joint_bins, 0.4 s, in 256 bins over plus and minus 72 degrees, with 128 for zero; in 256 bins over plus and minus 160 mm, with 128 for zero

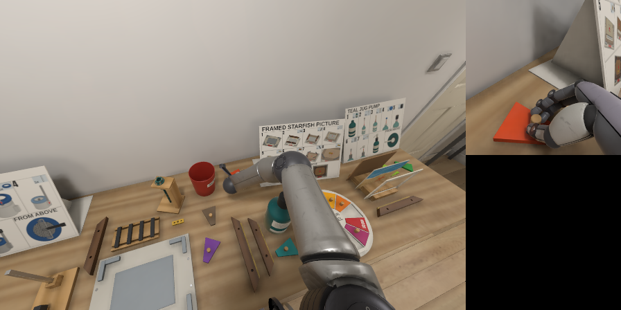R joints 92 21 34 78 44 59 9, 619 -209 25, 62 9 -78, 15 -99 0, 8, tips 12 29 104, 20 49 105, 5 50 105, -8 31 49. Torso joints 803. Base. Camera 129 -26 698, 67 -21 -71, -30 -95 0

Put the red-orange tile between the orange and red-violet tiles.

137 130 129 137 133 135 127 0 128 128 128 128 128 128 128 128 128 128 128 128 128 128 128 128
